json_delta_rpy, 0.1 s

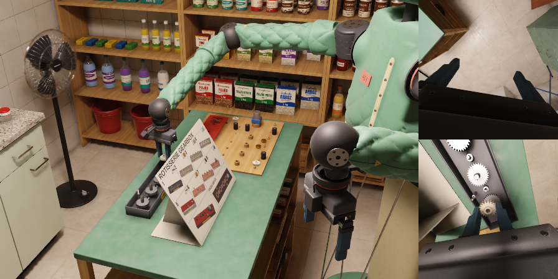R 795 -420 113, -1 0 -100, 63 -77 -1, 30. L 695 581 486, 0 0 -100, 0 100 0, 110. Base. Camera 1138 1199 1135, -27 -82 -50, -94 33 -3

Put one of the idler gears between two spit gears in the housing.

{"right": {"position": {"x": 13.9, "y": 18.0, "z": 0.0}, "rotation": {"roll": 0.0, "pitch": -0.3, "yaw": 1.5}, "grip": 0.00}}
